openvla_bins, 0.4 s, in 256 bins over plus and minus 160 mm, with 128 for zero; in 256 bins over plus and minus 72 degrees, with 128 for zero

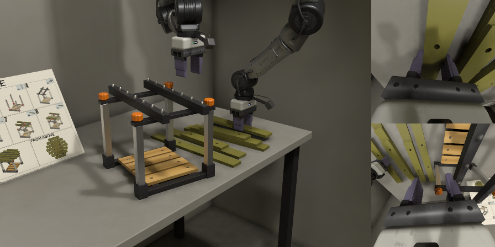R 10 -158 1272, 1 94 34, -70 25 -67, 52. L 210 6 1562, 1 94 34, -68 25 -69, 41. Base. Camera 1317, -1 -94 -35

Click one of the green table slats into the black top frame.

148 194 175 128 127 128 141 128 128 128 128 128 128 88 128 128 128
